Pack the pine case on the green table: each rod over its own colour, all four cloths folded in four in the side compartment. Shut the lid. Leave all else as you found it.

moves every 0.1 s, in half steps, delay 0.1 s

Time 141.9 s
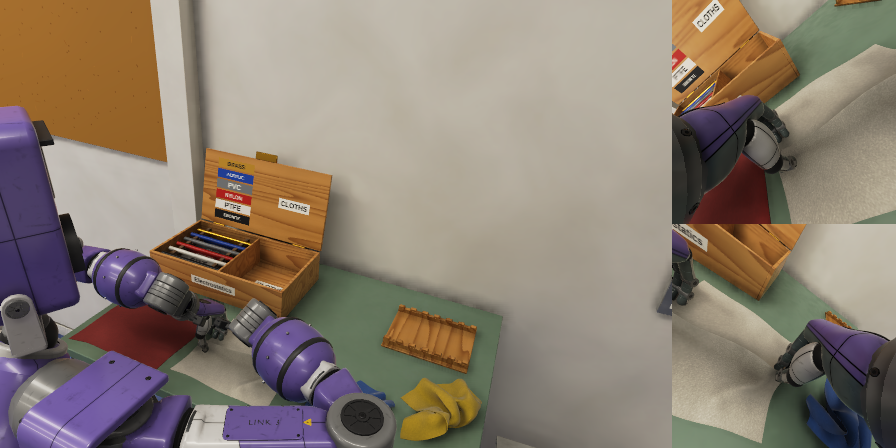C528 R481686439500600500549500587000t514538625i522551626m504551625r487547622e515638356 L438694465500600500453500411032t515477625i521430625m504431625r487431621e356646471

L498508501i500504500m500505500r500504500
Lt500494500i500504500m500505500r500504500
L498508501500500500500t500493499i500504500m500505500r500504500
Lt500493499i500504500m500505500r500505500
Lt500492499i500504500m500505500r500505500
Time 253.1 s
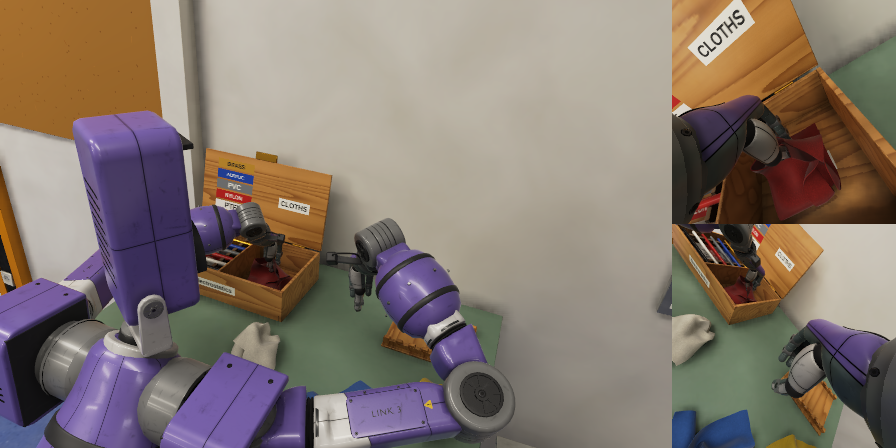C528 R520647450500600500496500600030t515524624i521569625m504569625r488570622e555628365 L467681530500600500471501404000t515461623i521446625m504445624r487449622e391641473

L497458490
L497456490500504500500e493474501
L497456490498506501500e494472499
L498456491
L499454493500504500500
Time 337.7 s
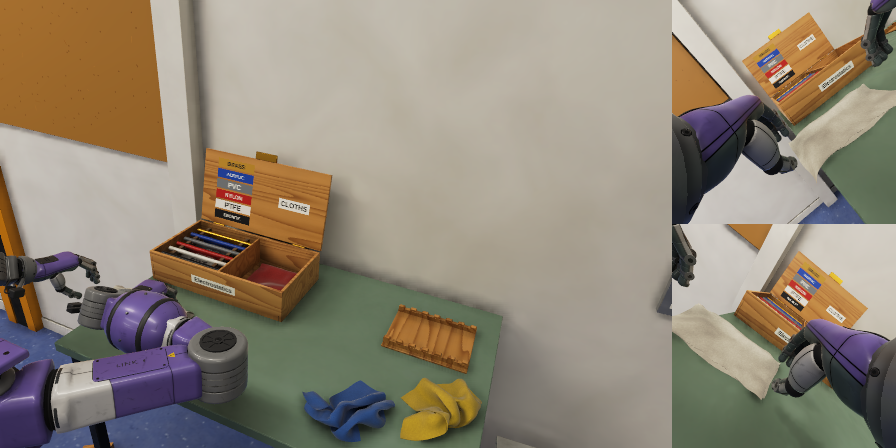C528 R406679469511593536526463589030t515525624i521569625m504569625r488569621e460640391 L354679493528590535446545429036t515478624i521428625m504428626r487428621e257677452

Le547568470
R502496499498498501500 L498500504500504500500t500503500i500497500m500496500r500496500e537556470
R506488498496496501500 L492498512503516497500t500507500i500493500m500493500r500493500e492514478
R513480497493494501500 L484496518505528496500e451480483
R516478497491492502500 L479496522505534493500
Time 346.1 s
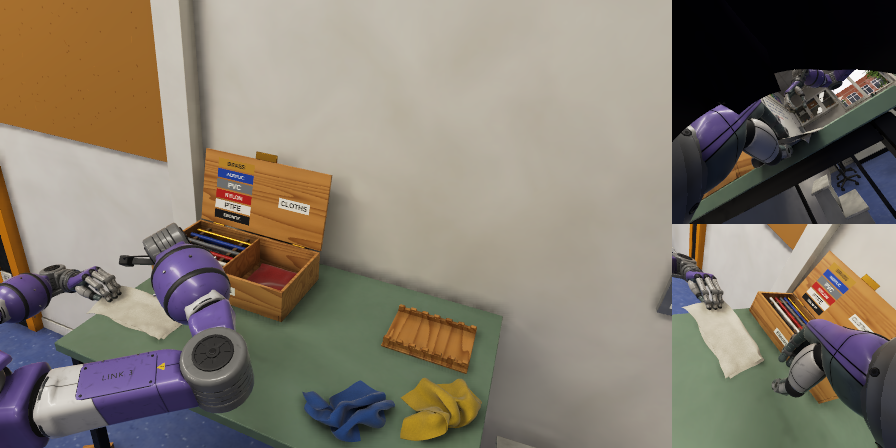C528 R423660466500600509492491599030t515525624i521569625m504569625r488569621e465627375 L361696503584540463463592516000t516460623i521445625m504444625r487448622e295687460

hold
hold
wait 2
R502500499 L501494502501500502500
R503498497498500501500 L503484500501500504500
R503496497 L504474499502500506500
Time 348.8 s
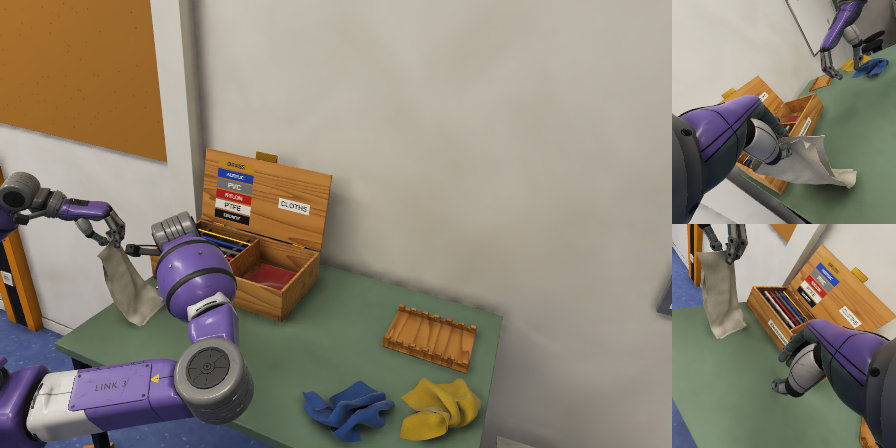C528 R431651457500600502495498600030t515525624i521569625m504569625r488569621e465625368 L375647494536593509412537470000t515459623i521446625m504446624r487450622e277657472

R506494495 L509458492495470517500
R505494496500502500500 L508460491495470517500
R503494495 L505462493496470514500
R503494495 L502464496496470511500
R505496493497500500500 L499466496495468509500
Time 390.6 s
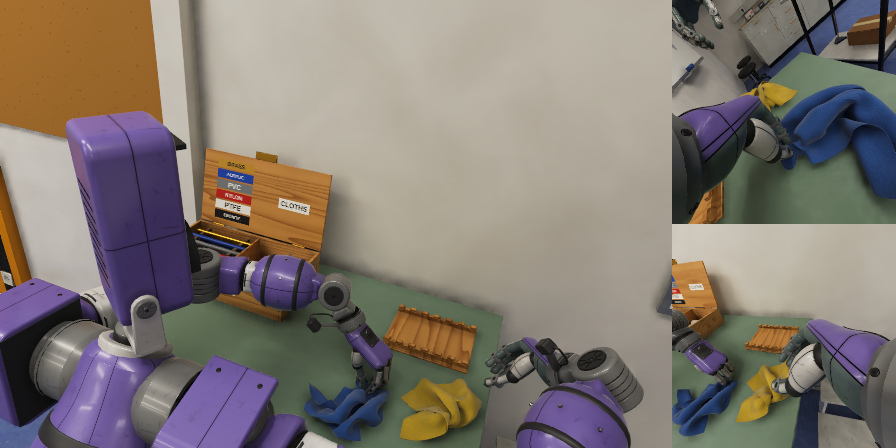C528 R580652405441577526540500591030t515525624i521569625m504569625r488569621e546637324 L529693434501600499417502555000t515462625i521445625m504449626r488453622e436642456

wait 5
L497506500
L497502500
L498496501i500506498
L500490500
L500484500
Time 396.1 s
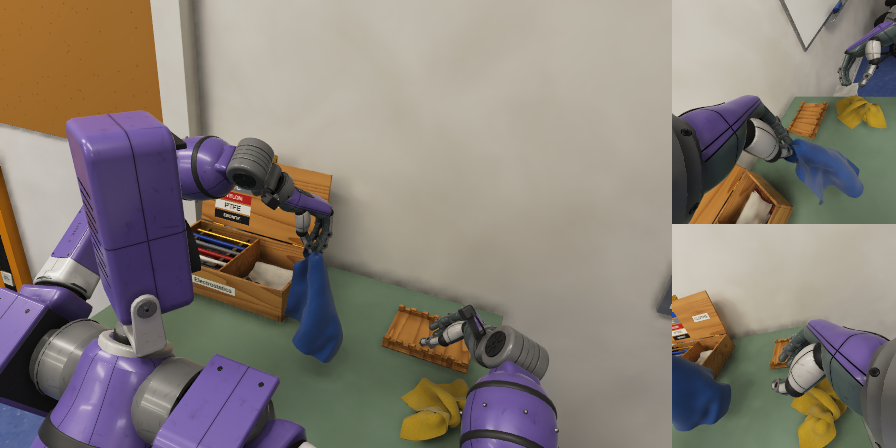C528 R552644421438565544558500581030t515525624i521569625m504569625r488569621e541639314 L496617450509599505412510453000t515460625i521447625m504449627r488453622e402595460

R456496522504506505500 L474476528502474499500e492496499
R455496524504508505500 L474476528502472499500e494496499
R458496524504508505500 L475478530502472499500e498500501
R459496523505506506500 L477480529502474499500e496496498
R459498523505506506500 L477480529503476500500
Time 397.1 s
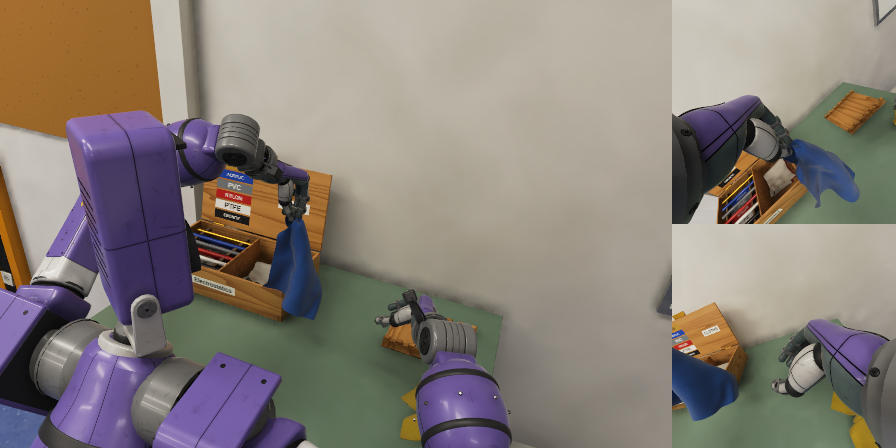C528 R534642431439557555566500575030t515525624i521569625m504569625r488569621e541638314 L485607463508599511438514423000t515460625i521447625m504449627r488453622e399593459

hold
L500500500
hold
hold
hold
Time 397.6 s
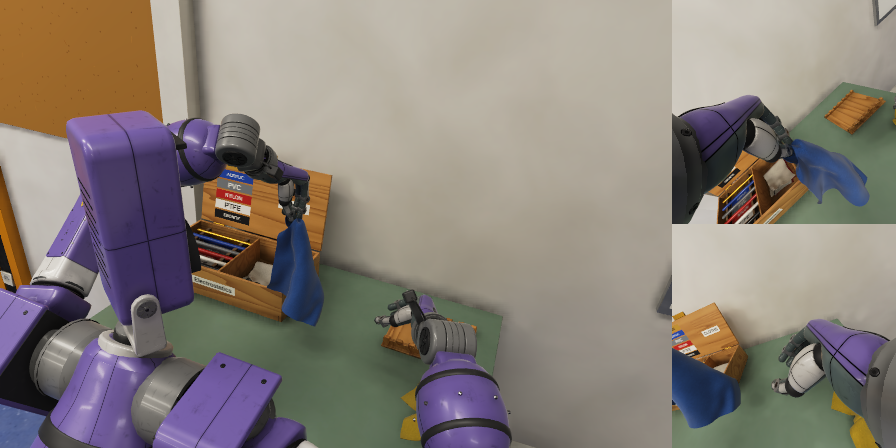C528 R534642431439557555566500575030t515525624i521569625m504569625r488569621e541638314 L485607463508599511438513423000t515460625i521447625m504449627r488453622e399593459

hold
hold
hold
hold
hold
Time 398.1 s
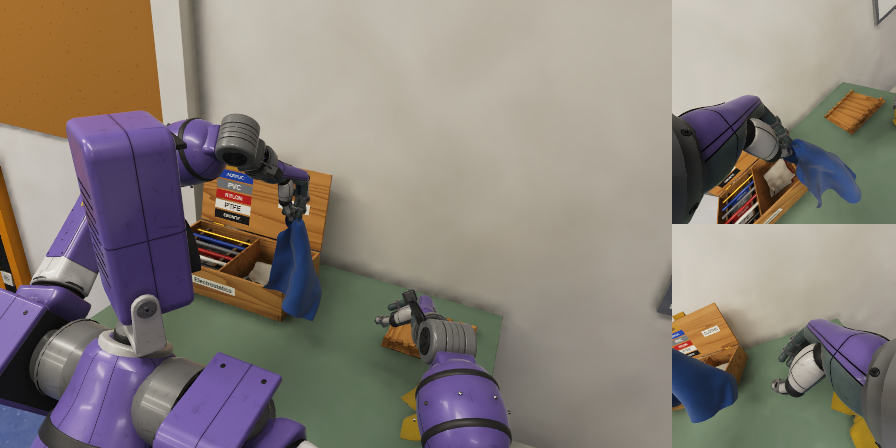C528 R534642431439557555566500575030t515525624i521569625m504569625r488569621e541638314 L485607463508599511438513423000t515460625i521447625m504449627r488453622e399593459

hold
hold
hold
hold
hold
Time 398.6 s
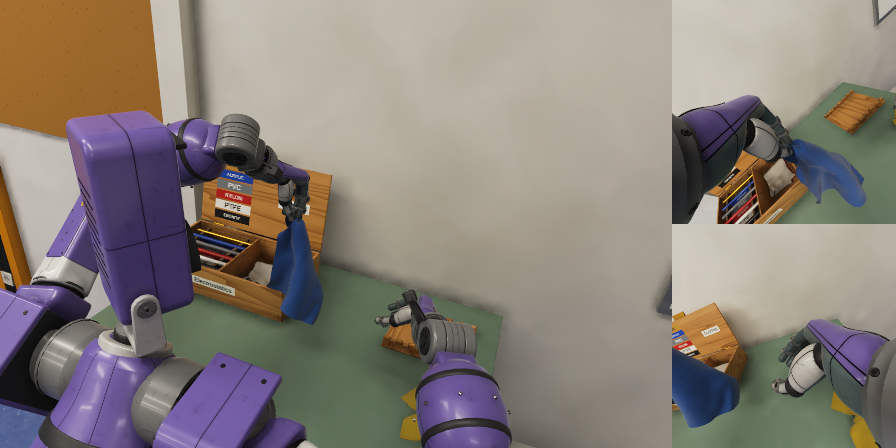C528 R534642431439557555566500575030t515525624i521569625m504569625r488569621e541638314 L485607463508599511438513423000t515460625i521447625m504449627r488453622e399593459

hold
hold
hold
hold
hold
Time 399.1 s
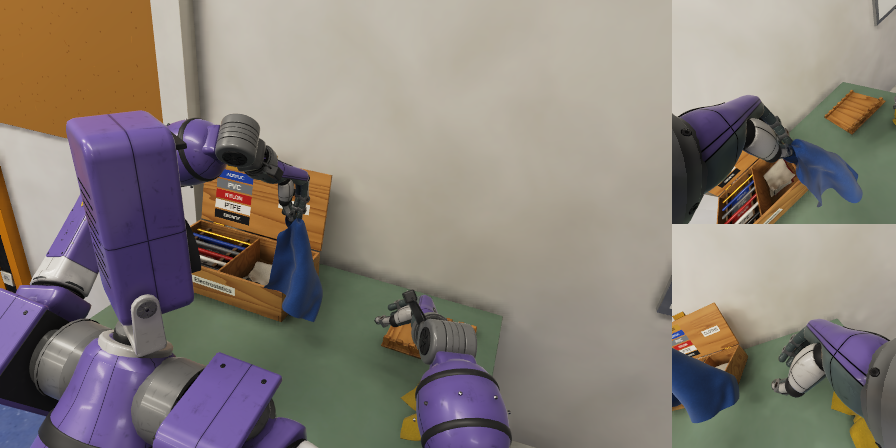C528 R534642431439557555566500575030t515525624i521569625m504569625r488569621e541638314 L485607463508599511438513423000t515460625i521447625m504449627r488453622e399593459

hold
hold
hold
hold
hold
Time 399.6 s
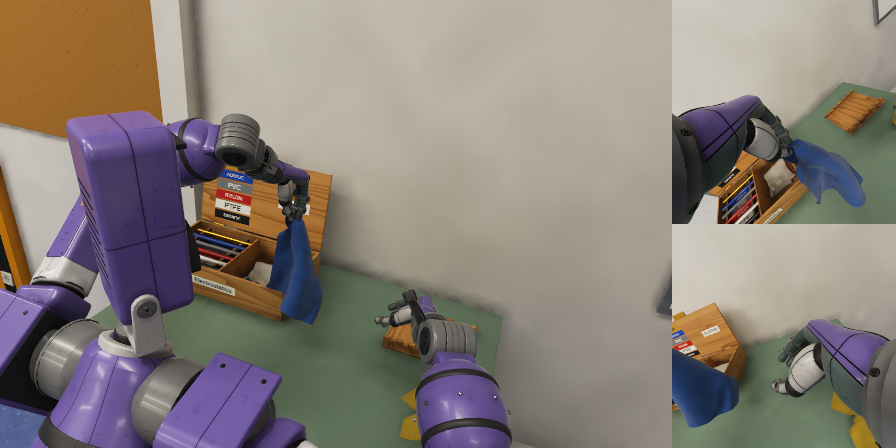C528 R534642431439557555566500575030t515525624i521569625m504569625r488569621e541638314 L485607463508599511438513423000t515460625i521447625m504449627r488453622e399593459

hold
hold
hold
hold
hold
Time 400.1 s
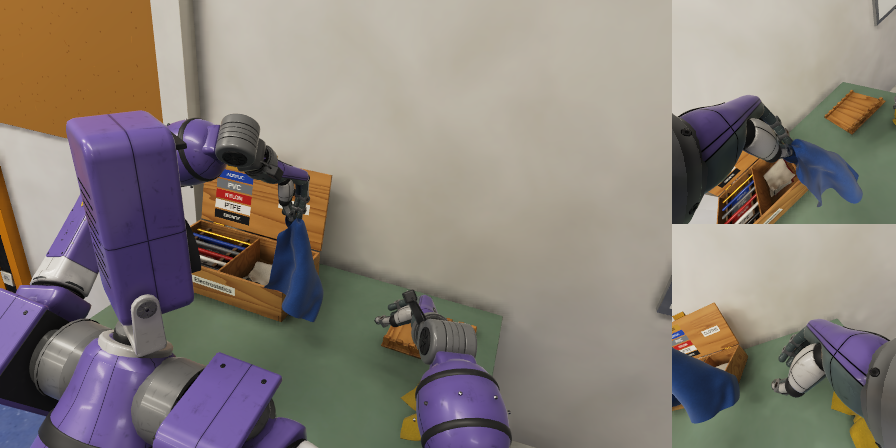C528 R534642431439557555566500575030t515525624i521569625m504569625r488569621e541638314 L485607463508599511438513423000t515460625i521447625m504449627r488453622e399593459

hold
hold
hold
hold
hold
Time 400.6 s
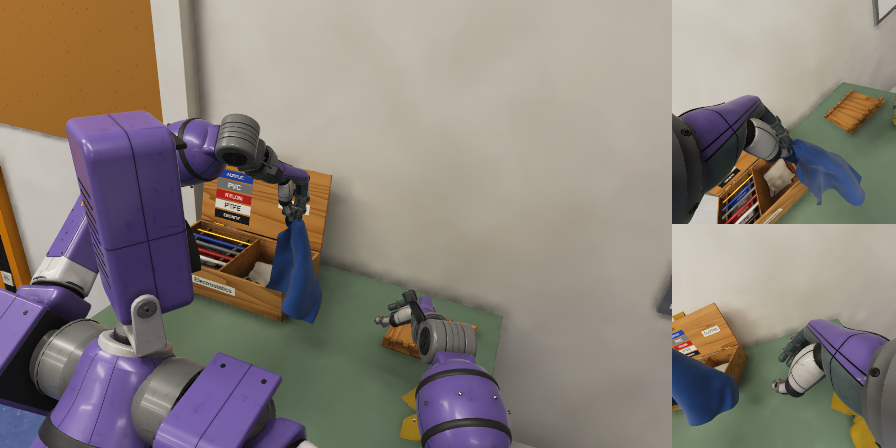C528 R534642431439557555566500575030t515525624i521569625m504569625r488569621e541638314 L485607463508599511438513423000t515460625i521447625m504449627r488453622e399593459

hold
hold
hold
hold
hold
hold
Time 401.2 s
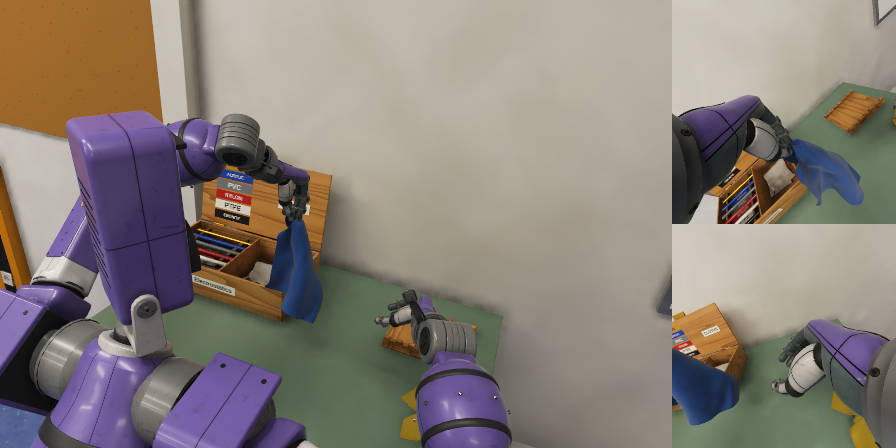C528 R534642431439557555566500575030t515525624i521569625m504569625r488569621e541638314 L485607463508599511438513423000t515460625i521447625m504449627r488453622e399593459

hold
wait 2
B499502500
B496506500
B491511500
B486517500
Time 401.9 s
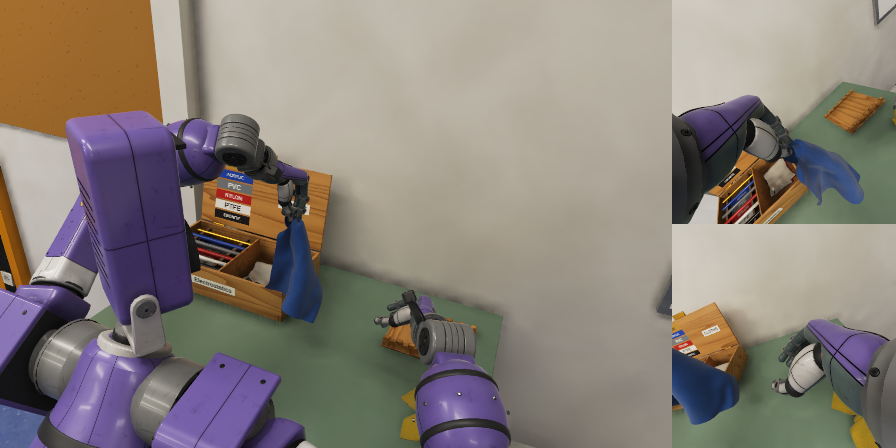C528 R533642431438557555566500575030t515525624i521569625m504569625r488569621e540638314 L485607463508599511438513423000t515460625i521447625m504449627r488453622e398593459

B482523500
B479528500
B476532501
B474534501
B473535500
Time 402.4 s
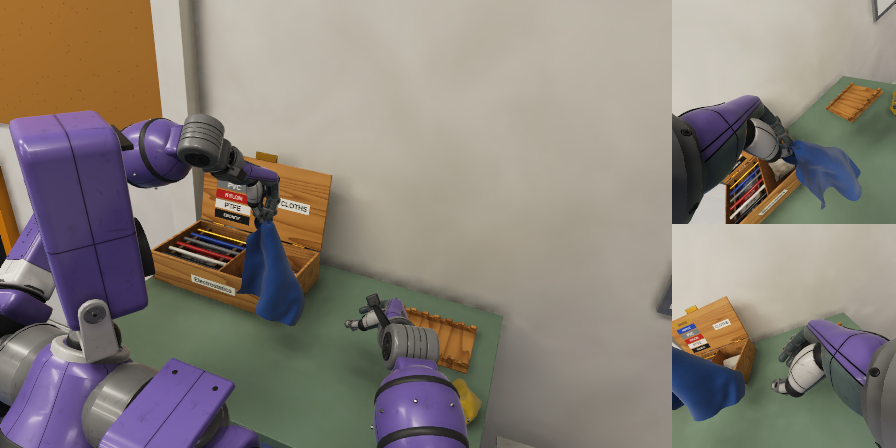C528 R517642427438557555566500575030t515525624i521569625m504569625r488569621e524638310 L468607459508599511438513423000t515460625i521447625m504449627r488453622e382593455

B474535500
B474534500
B475532500
L500500500 B477529500
B480526500
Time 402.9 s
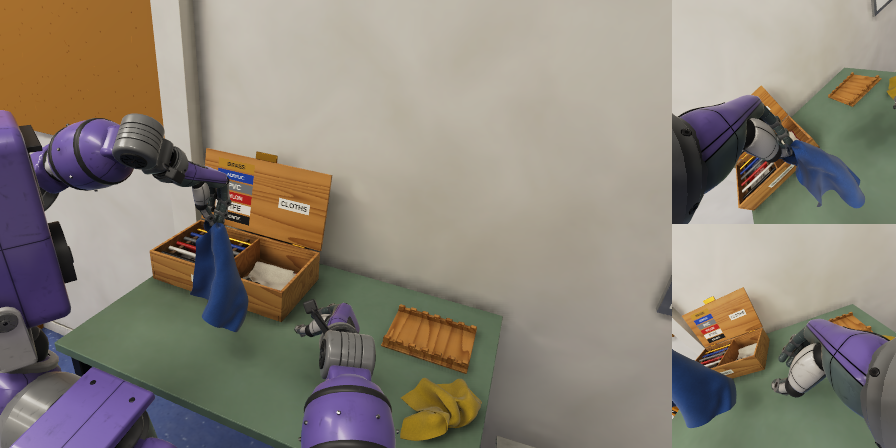C528 R494642421439557555566500575030t515525624i521569625m504569625r488569621e501638304 L445607453508599511438514423000t515460625i521447625m504449627r488453622e359593449

B484521501
B489515501
B493509500
hold
hold
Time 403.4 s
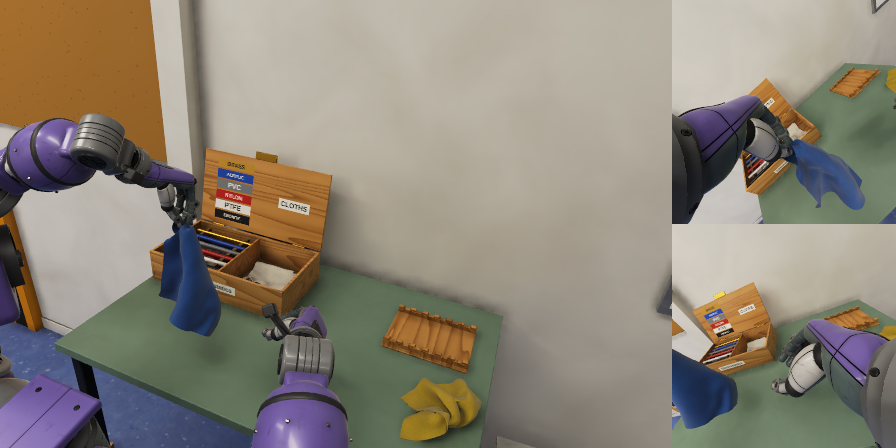C528 R481642418439557555566500575030t515525624i521569625m504569625r488569621e489638301 L433607450508599511438514423000t515460625i521447625m504449627r488453622e347593446

hold
hold
hold
hold
hold
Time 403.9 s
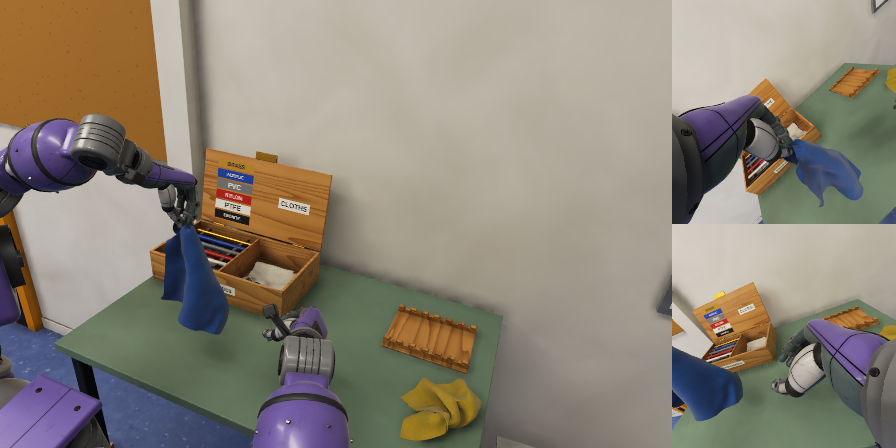C528 R482642418438557554566500575030t515525624i521569625m504569625r488569621e489638301 L433607450508599511438513423000t515460625i521447625m504449627r488453622e347593446

hold
hold
hold
hold
hold
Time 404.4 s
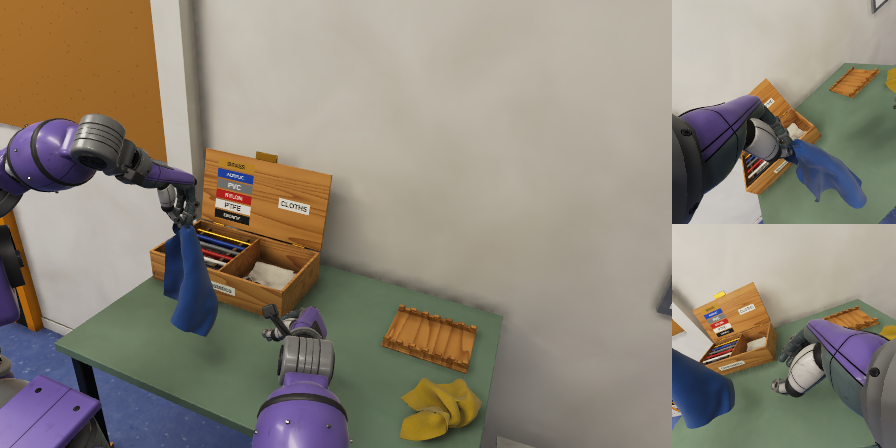C528 R482642418438557554566500575030t515525624i521569625m504569625r488569621e489638301 L433607450508599511438513423000t515460625i521447625m504449627r488453622e347593446

hold
hold
hold
hold
hold
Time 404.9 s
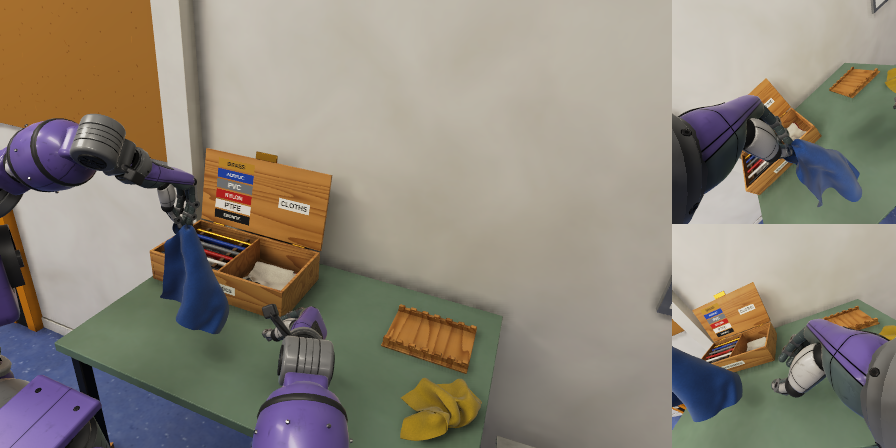C528 R482642418438557554566500575030t515525624i521569625m504569625r488569621e489638301 L433607450508599511438513423000t515460625i521447625m504449627r488453622e347593446

hold
hold
hold
hold
hold
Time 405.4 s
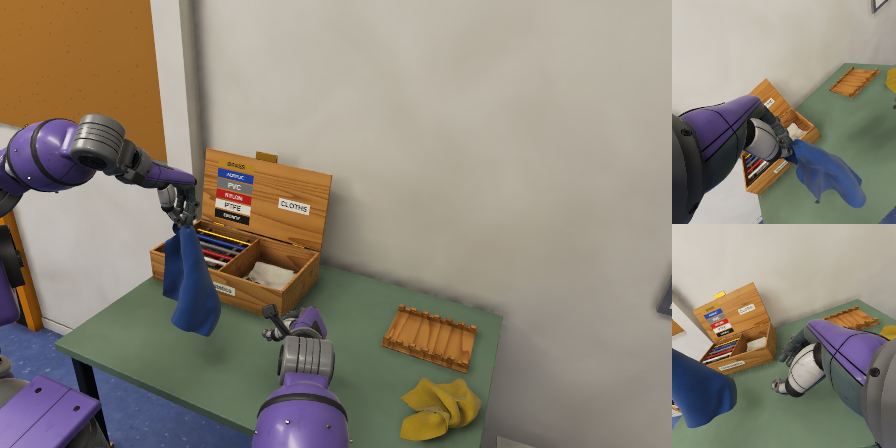C528 R482642418438557554566500575030t515525624i521569625m504569625r488569621e489638301 L433607450508599511438513423000t515460625i521447625m504449627r488453622e347593446

hold
hold
hold
hold
hold
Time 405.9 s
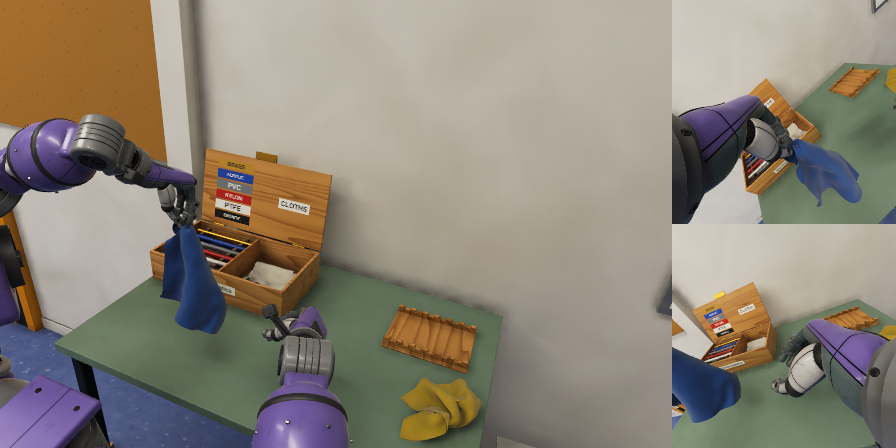C528 R482642418438557554566500575030t515525624i521569625m504569625r488569621e489638301 L433607450508599511438513423000t515460625i521447625m504449627r488453622e347593446

hold
hold
hold
hold
hold
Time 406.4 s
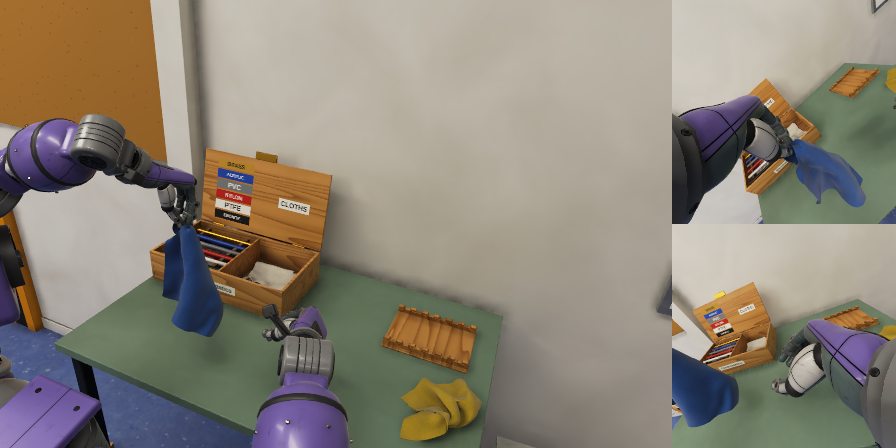C528 R482642418438557554566500575030t515525624i521569625m504569625r488569621e489638301 L433607450508599511438513423000t515460625i521447625m504449627r488453622e347593446

hold
hold
hold
hold
hold
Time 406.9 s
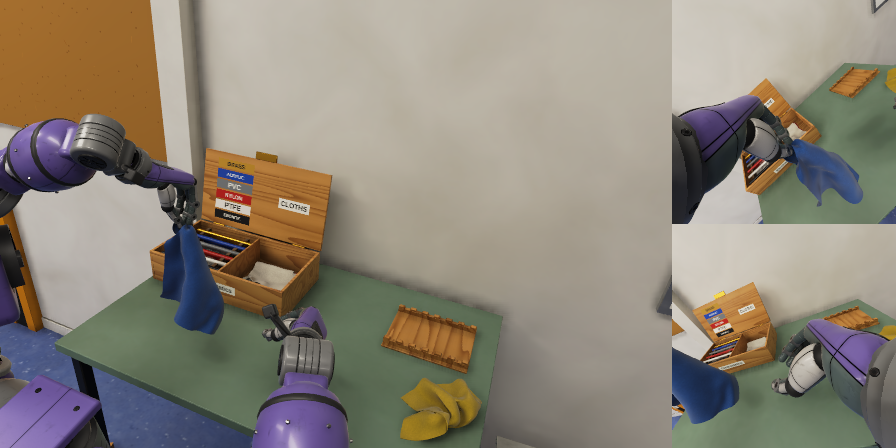C528 R482642418438557554566500575030t515525624i521569625m504569625r488569621e489638301 L433607450508599511438513423000t515460625i521447625m504449627r488453622e347593446

hold
hold
hold
hold
hold
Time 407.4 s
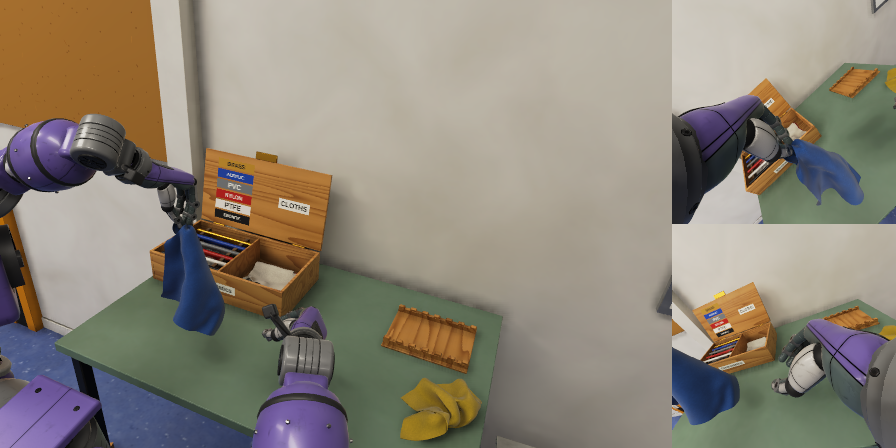C528 R482642418438557554566500575030t515525624i521569625m504569625r488569621e489638301 L433607450508599511438513423000t515460625i521447625m504449627r488453622e347593446

hold
hold
R493502508501500502500 L495500507500496500500
R487506518503502503500 L491502515500490500500
R478510530504502505500 L486504524500484500500
R473512537504502505500 L484504531498480501500
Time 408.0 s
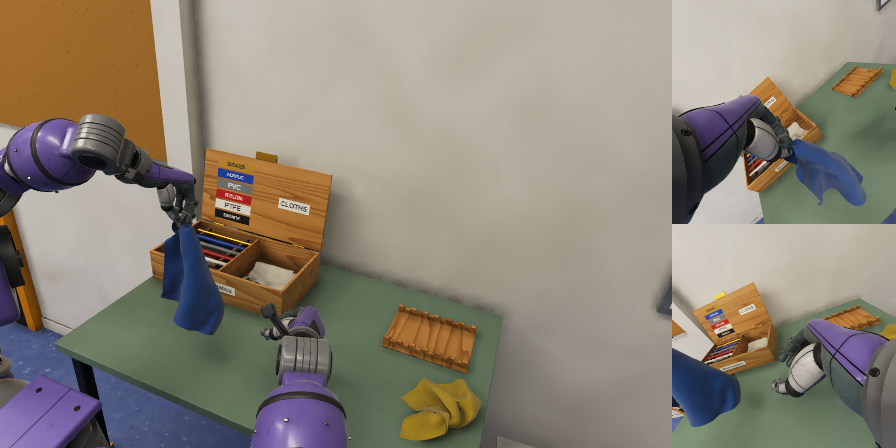C528 R480643419438556555567500575030t515525624i521569625m504569625r488569621e490637302 L432607452508599511441514421000t515460625i521447625m504449627r488453622e346593446

R470512539507502505500 L484504534498478501500
R470512539507502505500 L482504532500478500500
R470512539505502506500 L481504533500478500500
R470512542505504506500 L481504533500476500500
R470512542507504505500 L481504533500478500500
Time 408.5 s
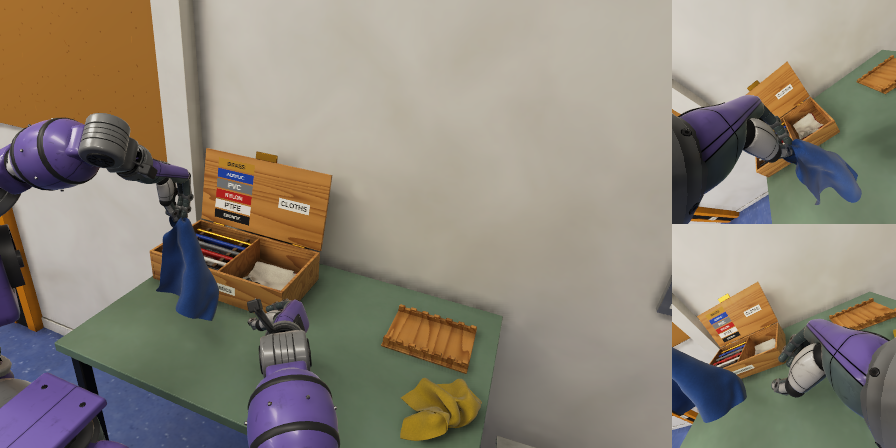C528 R473646430436550559568500574030t515525624i521569625m504569625r488569621e494636310 L427608460506599511457513410000t515460625i521447625m504449627r488453622e345593446

R470512539507502505500 L482504532498478501500
R470512539505502506500 L481504533498478501500
R470514539506502508500 L482504532500478500500
R470512539506504508500 L482504532500478500500
R470512539505504506500 L482506532498476501500e500496497
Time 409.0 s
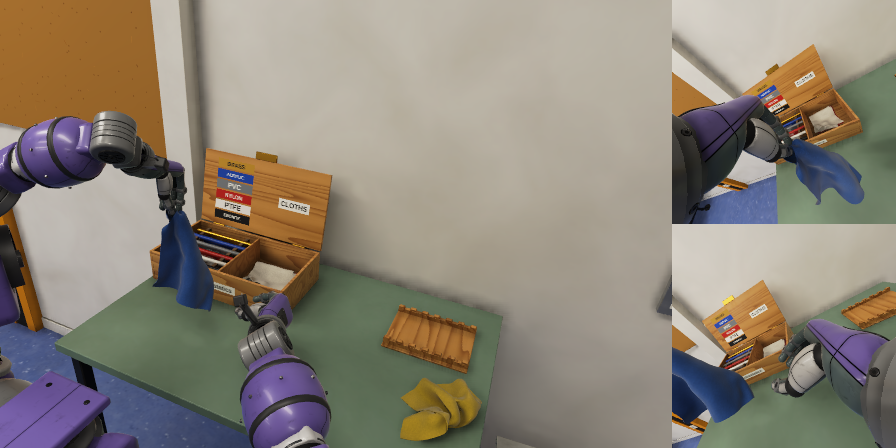C528 R464649441435543563569500572030t515525624i521569625m504569625r488569621e498636321 L422609469503599511477512403000t515460625i521447625m504449627r488453622e345593446

R472510535507502505500 L484506531498478501500e502494496
R475510533507504505500 L484504528500478500500
R474508528504504505500 L484504525500478500500
R474508526504504505500 L486506524500478500500
R473508524504506502500 L488506523499478498500
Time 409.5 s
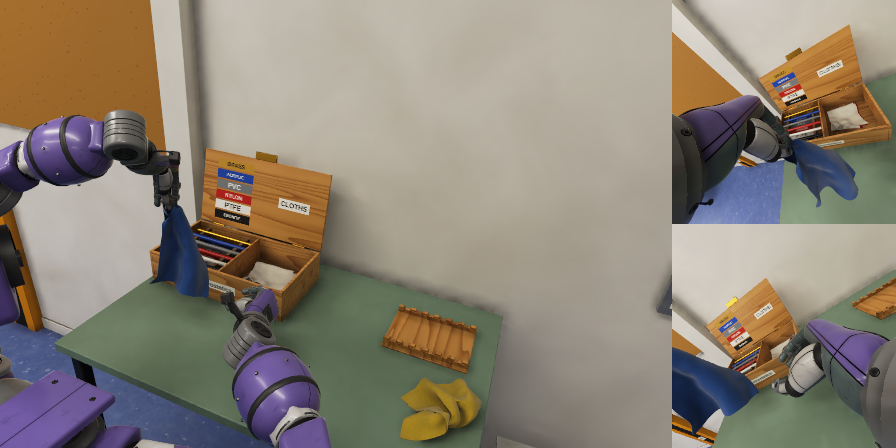C528 R457651451435537566571500570030t515525624i521569625m504569625r488569621e501638333 L417611477500599510497510401000t515460625i521447625m504449627r488453622e346592446

R472508523504508502500e504506540 L488506520499478498500
R468508521503508503500 L488508520498478501500
R468506521504508505500 L489508519498478501500
R467508519505510503500 L488506517499478498500
R466508515504510502500 L490506516499478498500
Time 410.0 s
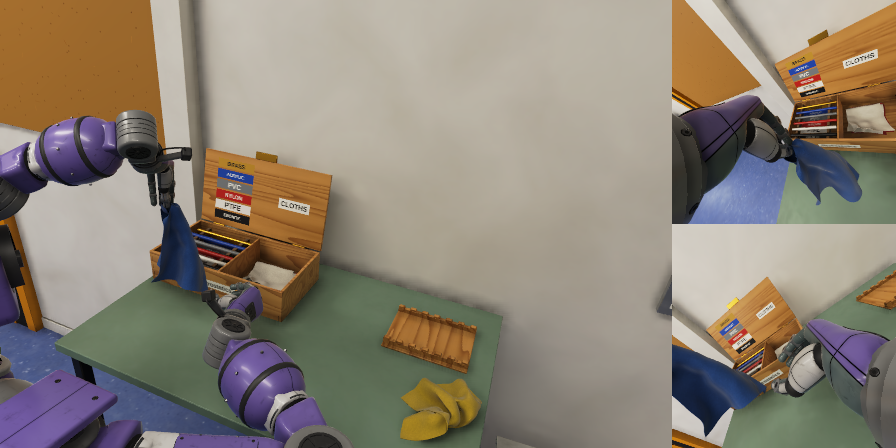C528 R449653457438532572576500565030t515525624i521569625m504569625r488569621e502641345 L414613483499600509518509402000t515460625i521447625m504449627r488453622e349593446

R464506513504510502500 L490506516499478498500
R467504514504510502500e489528553 L490506516499478498500
R467506514504510502500e487532551 L490508516497478500500
R467506514503510503500e485536551 L490508516497478500500
R467506514503510503500e482542551 L491508515500478500500e512494493
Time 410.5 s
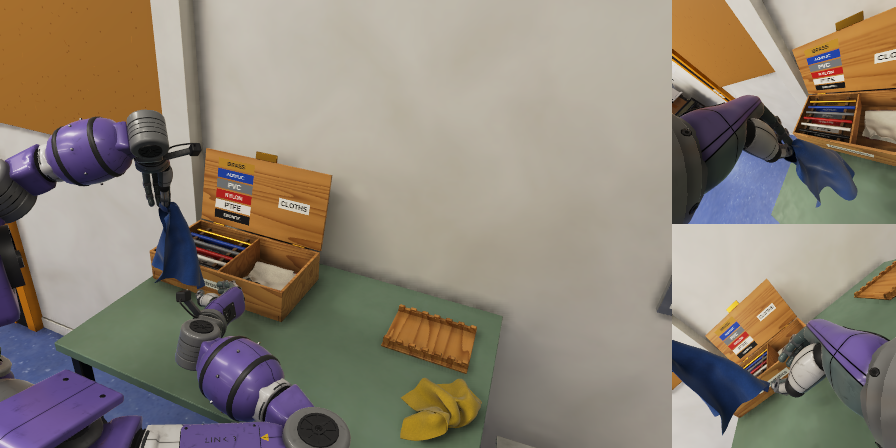C528 R440655461445528578582499558030t515525624i521569625m504569625r488569621e500647358 L411614487499600507538507408000t515460625i521447625m504449627r488453622e352594445

R469506512503510500500e478546549 L491508515500478500500e512492490
R469506512503510500500e474548547 L490504513499478498500e515492490
R469506512504510502500e468550546 L490506513499478498500e514494492
R470506514504510502500e464552544 L490508516499478498500e515494490
R470504514504510502500e461552541 L491508515499480498500e518496491
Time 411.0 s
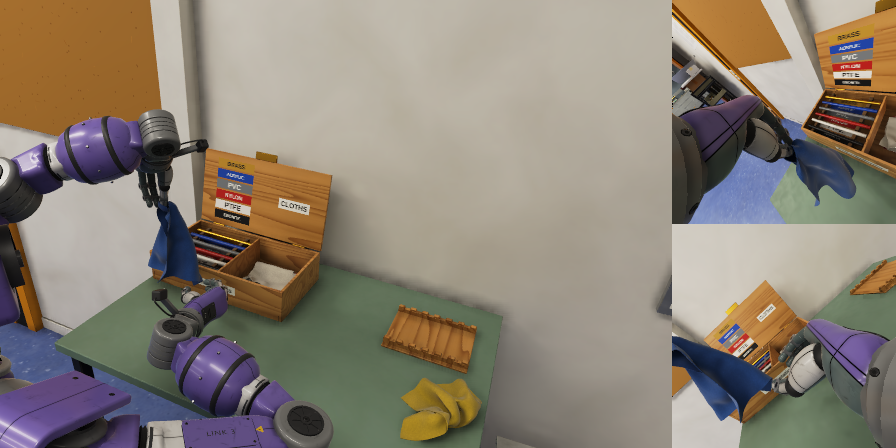C528 R432656465452525584587499550030t515525624i521569625m504569625r488569621e493659371 L409616491498600505557505418000t515460625i521447625m504449627r488453622e356593443

R469506512503510503500e459550541 L491506515499480498500e520498489
R469506512503510503500e457542539 L490506513497478500500e522500490
R467504514504510502500e455540536 L488506514497478500500e525500490
R467504514504508502500e452542533 L491508515499478498500e525502490
R469506512504508502500 L491508515499478498500e528506490
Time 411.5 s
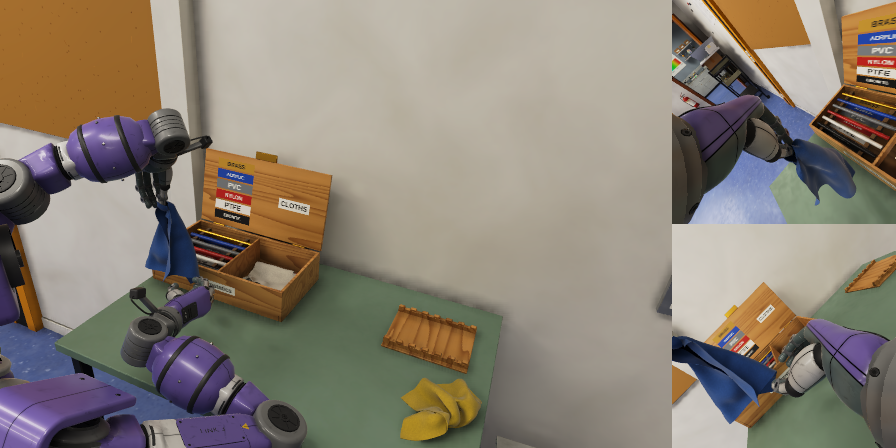C528 R424657468459522589591499542030t515525624i521569625m504569625r488569621e482672382 L406618495499600502572503431000t515460625i521447625m504449627r488453622e362592441

R470506514504510502500 L491508515499478498500e532508489
R470506514504510502500e450530530 L491508515499478498500e537512488
R469506512503510503500e444540522 L488508514498480501500e541516487
R476504509501508502500e455528518 L492506512498484501500e540518489
R482502507503506500500 L496502508500488500500e531520491
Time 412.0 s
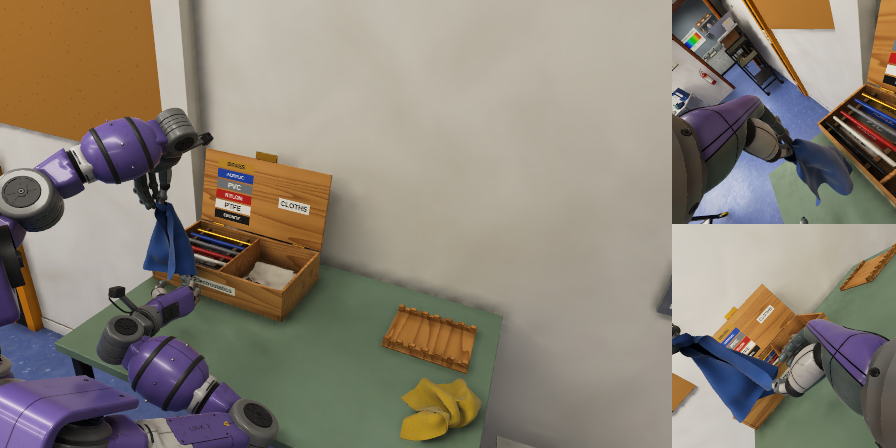C528 R416659472467518593594500534030t515525624i521569625m504569625r488569621e469681390 L403621499499600500585501447000t515460625i521447625m504449627r488453622e371595438

R491502505 Le519512495
L498500501500498500500
hold
hold
hold
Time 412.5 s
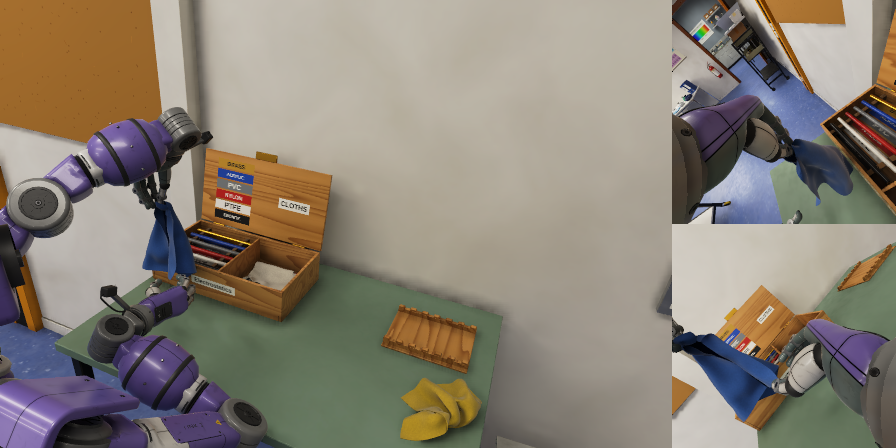C528 R414659473469517594595500531030t515525624i521569625m504569625r488569621e465682392 L402621500500600500588500452000t515460625i521447625m504449627r488453622e375598437

hold
hold
hold
hold
hold
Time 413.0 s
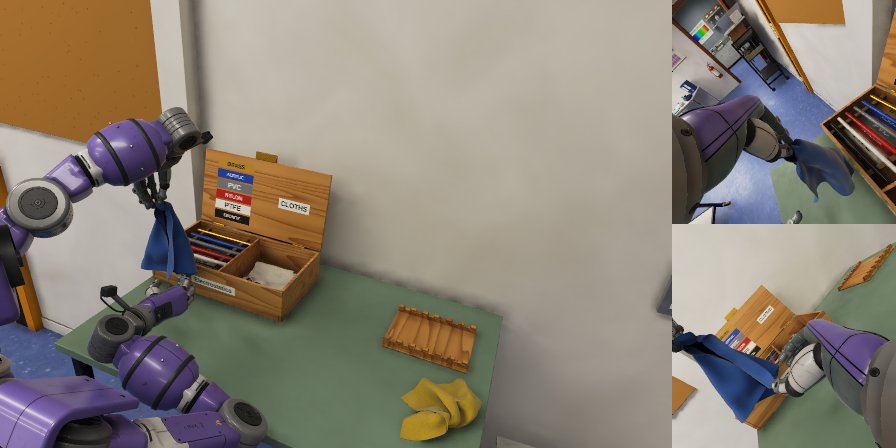C528 R414659473469517594595500531030t515525624i521569625m504569625r488569621e465682392 L402621500500600500588500452000t515460625i521447625m504449627r488453622e375598437

hold
hold
hold
hold
hold
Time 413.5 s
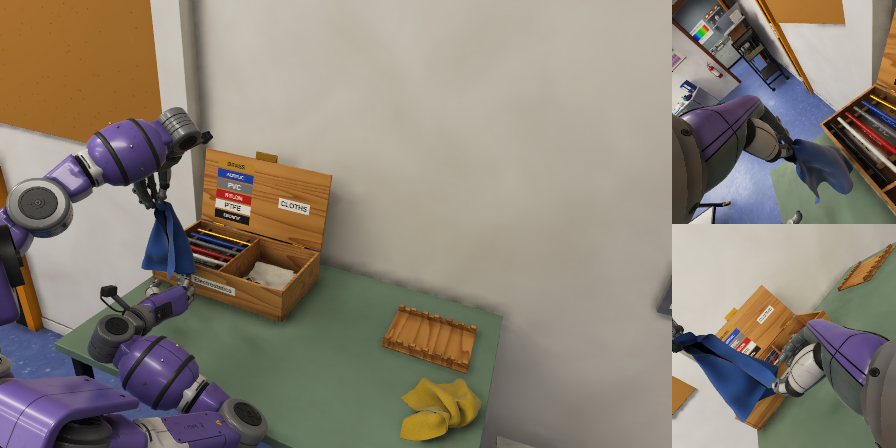C528 R414659473469517594595500531030t515525624i521569625m504569625r488569621e465682392 L402621500500600500588500452000t515460625i521447625m504449627r488453622e375598437

hold
hold
hold
hold
hold
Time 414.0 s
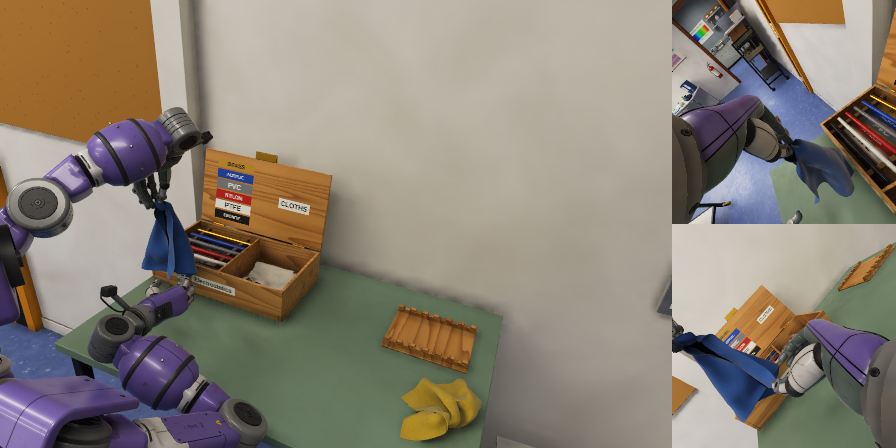C528 R414659473469517594595500531030t515525624i521569625m504569625r488569621e465682392 L402621500500600500588500452000t515460625i521447625m504449627r488453622e375598437

hold
hold
hold
hold
hold
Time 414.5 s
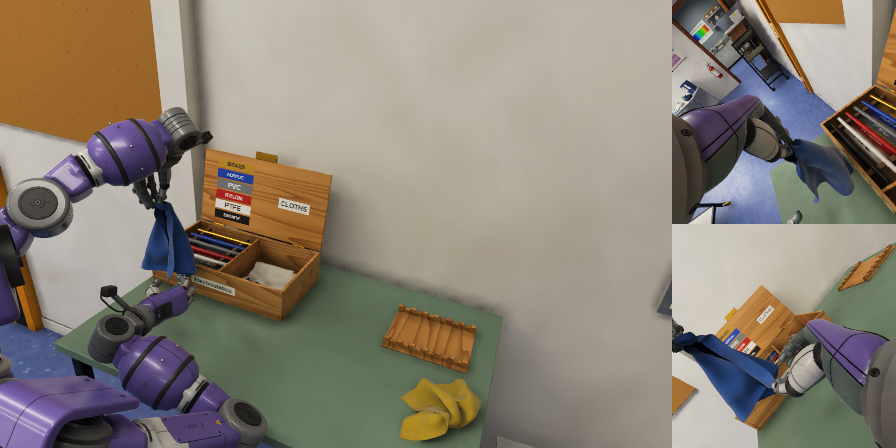C528 R414659473469517594595500531030t515525624i521569625m504569625r488569621e465682392 L402621500500600500588500452000t515460625i521447625m504449627r488453622e375598437

hold
hold
hold
hold
R503502503497498505500t500501500i500499500m500498500r500499500
R505504509494496512500
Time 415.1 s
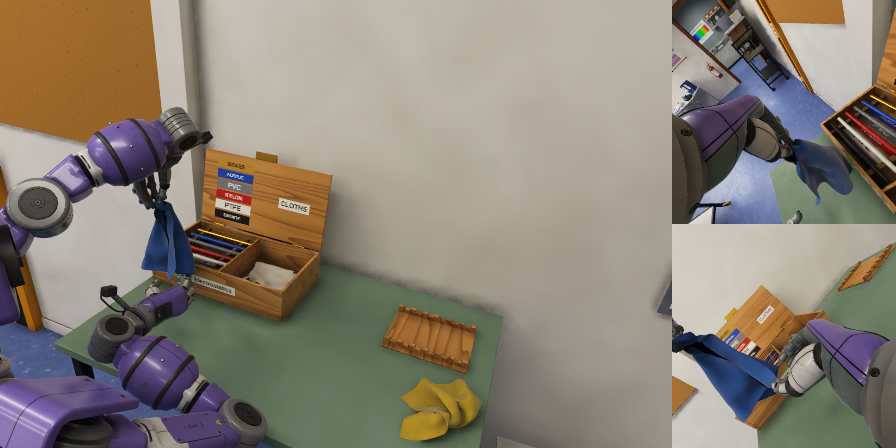C528 R414659473469517594595500531030t515525624i521569625m504569625r488569621e465682392 L403621500500600500588500452000t515460625i521447625m504449627r488453622e375598437

R506504513492494522500m500499500
R505506519490494526500e492514493
R502506522492494519500e485518497
R499506524494496512500e482516499
R494506525
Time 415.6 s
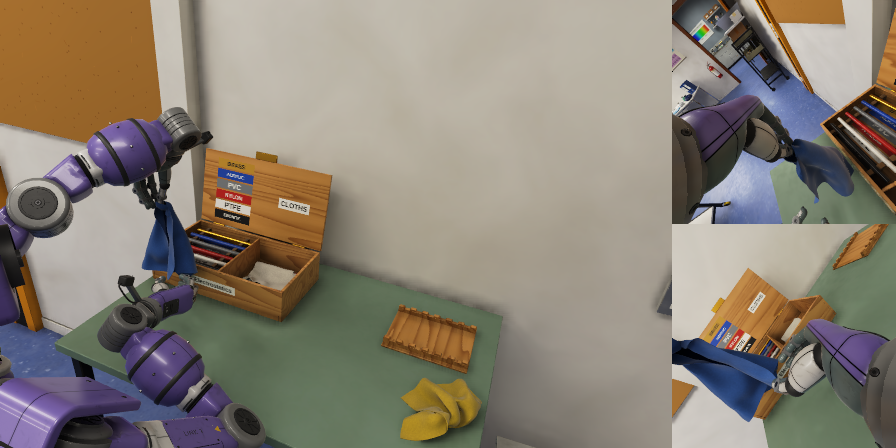C528 R414660477462518591592518535028t515525624i521568625m504568625r488569621e464685391 L403621500500600500588500452000t515460625i521447625m504449627r488453622e375598437

R492504525
R490504523
R490502523
R492504522
R492504522
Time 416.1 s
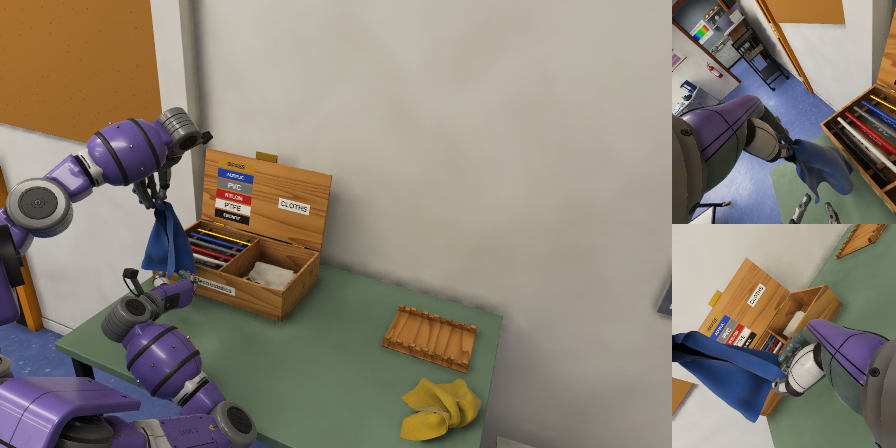C528 R412662484461518590591521536028t515525624i521568625m504568625r488569621e459686393 L402621500500600500588500452000t515460625i521447625m504449627r488453622e375597437

R491502518
R494502512
R498502507
hold
hold
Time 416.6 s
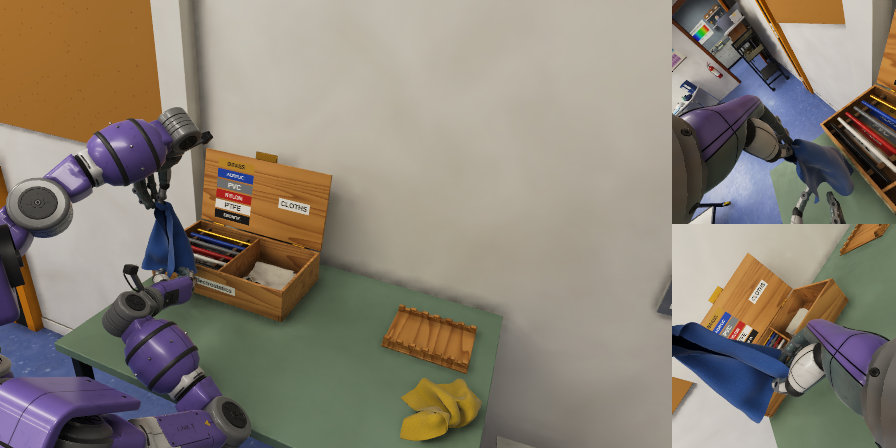C528 R411662488461518590591521536028t515525624i521568625m504568625r488569621e457685395 L402621500500600500588500452000t515460625i521447625m504449627r488453622e375597437

Rt500503500i500498500m500497500r500498500
Rt500505500i500495500m500495500r500496500
Rt500505500m500495500r500496500
Rt500505500i500495500m500495500r500496500
Rt500504500i500495500m500495500r500496500
Rt500504500i500495500m500495500r500496500
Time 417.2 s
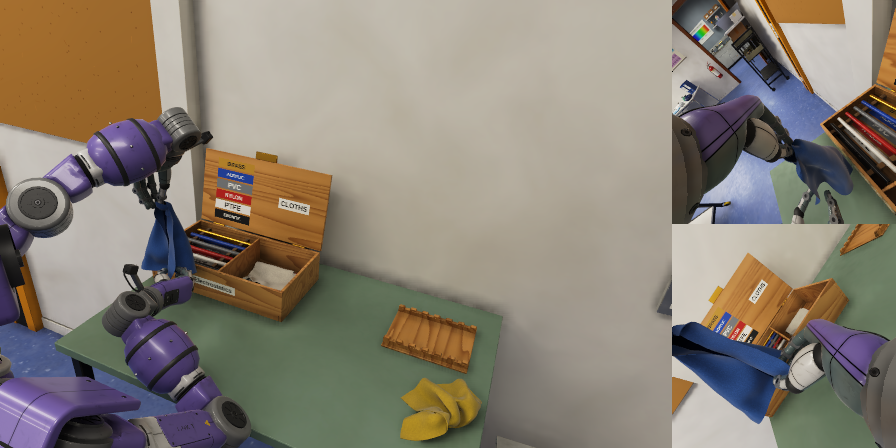C528 R411662488461518590591521536016t515531624i521563625m504562626r488564621e457685395 L403621500500600500588500452000t515460625i521447625m504449627r488453622e375597437

Rt500504500i500495500m500494500r500496500
Rt500505500i500495500m500494500r500496500
Rt500505500i500495500m500494500r500496500
Rt500505500i500495500m500495500r500496500
Rt500505500i500495500m500494500r500496500
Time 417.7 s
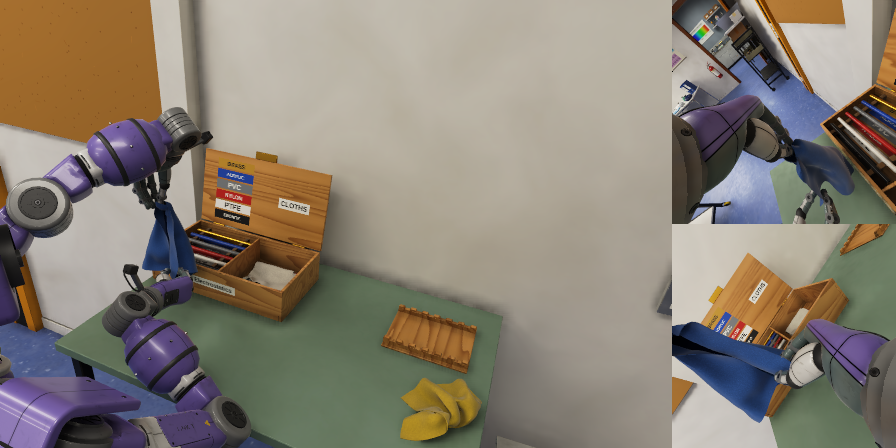C528 R411662488461518590591521536001t515538625i521555626m504553626r488557621e457685395 L403621500500600500588500452000t515460625i521447625m504449627r488453622e375597437

Rt500505500i500494500m500494500r500496500
Rt500506500i500494499r500495500
Rt500507499i500494498m500497499r500495500
Rt500506498m500497498r500494500
Rt500510496i499493497m501496497
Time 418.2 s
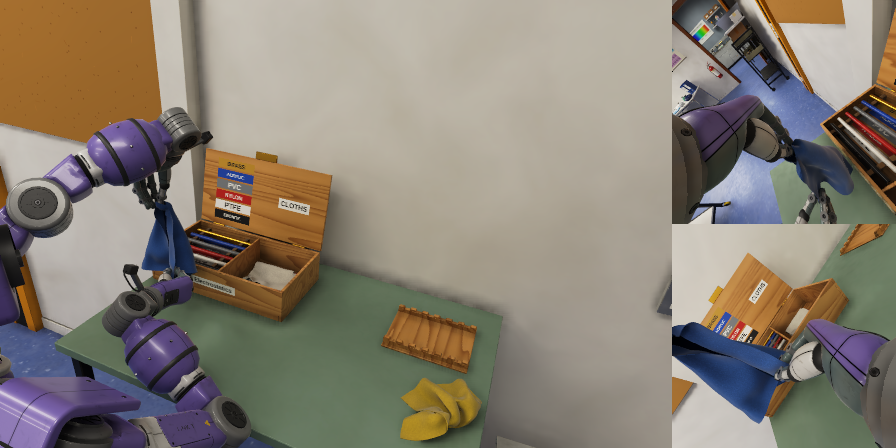C528 R411662488461518590591521536000t515540626i521552626m503549627r488550622e457685395 L402621500500600500588500452000t515460625i521447625m504449627r488453622e375597437

Rt501514494i499490496m501495497
hold
hold
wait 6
R505496496497496497500 L500500497500506500500
R511490494493492495500e524484501 L498500494500512500500
